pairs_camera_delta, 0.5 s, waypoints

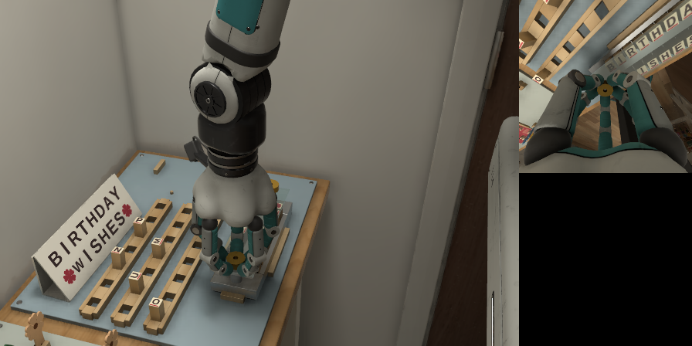R -31 112 786, 0 82 57, 94 19 -28, 20, tips 0 -18 147, 17 -5 147, 10 14 147, -11 15 147, -17 -6 146. Base. Camera 597, 0 -82 -57

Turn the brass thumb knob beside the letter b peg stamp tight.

position x=-1 y=-1 z=+0 rotation rx=+0.0 ry=-0.1 rz=-0.1 grip=+10 thumb thumb_x=+0 thumb_y=-5 thumb_z=-1 index index_x=+6 index_y=-2 index_z=-1 middle middle_x=+4 middle_y=+5 middle_z=+0 ring ring_x=-4 ring_y=+5 ring_z=-1 little little_x=-6 little_y=-2 little_z=-1 | base forward=+0 left=+0 turn_left=+0.0
